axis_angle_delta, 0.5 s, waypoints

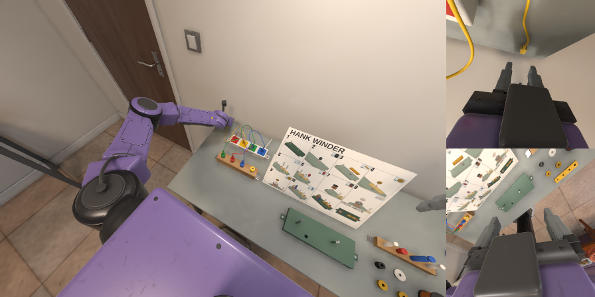R 380 -330 384, 0 0 -100, -48 -88 0, 94. L 689 364 55, 70 15 -69, -20 98 0, 36. Base. Camera 110 38 711, 48 30 -82, 53 -85 0

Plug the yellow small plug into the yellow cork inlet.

right position: 0.0 0.0 0.0
left position: 0.1 0.0 -3.5; rotation: -0.09 0.91 -0.41 1.2
base: 0.0 0.0 0.0
